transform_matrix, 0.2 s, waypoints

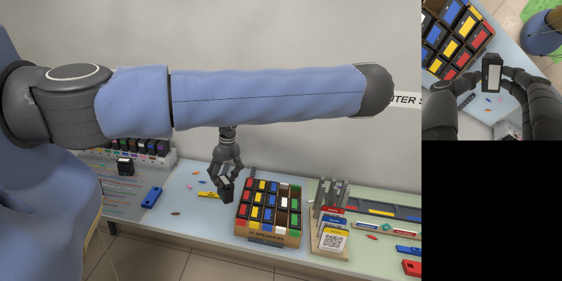R 488 -515 220, 0 1 -100, -44 90 1, 37, tips 0 -31 176, 15 29 178, -15 29 178. Base. Camera -378 -493 923, 86 4 -51, 3 -100 -1
matrix: -0.898 -0.440 0.003 0.488 -0.440 0.898 0.011 -0.515 -0.008 0.008 -1.000 0.220; gripper: 0.037; thumb: 0.000 -0.031 0.176; index: 0.015 0.029 0.178; middle: -0.015 0.029 0.178
base: 0.000 0.000 0.000

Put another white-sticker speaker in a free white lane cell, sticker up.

matrix: -0.963 -0.268 0.003 0.465 -0.268 0.963 0.003 -0.575 -0.004 0.002 -1.000 0.221; gripper: 0.023; thumb: 0.000 -0.019 0.173; index: 0.015 0.019 0.176; middle: -0.015 0.021 0.175
